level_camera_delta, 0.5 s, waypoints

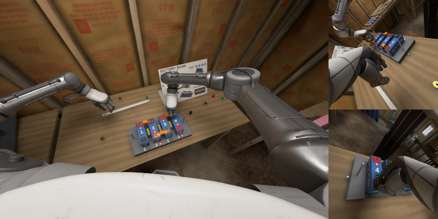R 60 634 415, 1 100 0, -13 0 -99, 16, tips 16 33 134, 26 67 135, 7 65 134, -11 47 60. L -356 568 391, 0 100 0, -100 0 6, 28, tips 15 -28 135, 26 -73 135, 6 -72 135, -11 -43 71. Base. Head 5 55. Camera 761, 0 82 57, 100 0 0

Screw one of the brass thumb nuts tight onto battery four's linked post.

R502501502501624500485t496518495i498492497m500496499r500499500 L500500499500500500501t500500499m500500500r500500500 B500500500 E501500
